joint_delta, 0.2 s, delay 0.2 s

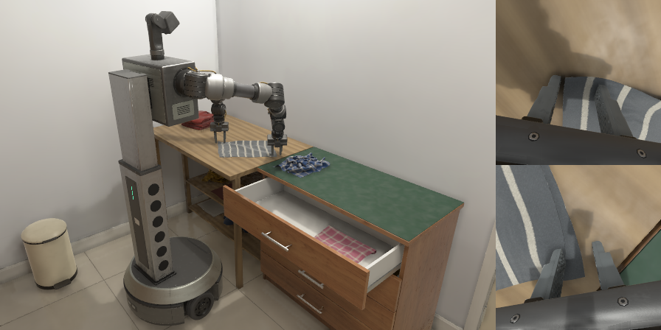R joints 78 25 -121 68 -34 3 -87, 632 -223 796, 21 23 -95, 71 -70 -1, 34. L joints 81 14 -124 78 -53 -2 20, 535 165 794, 0 0 -100, 68 -73 1, 43. Torso joints 807. Base. Camera -936 -1616 1670, 63 66 -41, 72 -70 -2

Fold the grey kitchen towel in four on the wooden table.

R498508496495503504491499 L499498499496499502499499
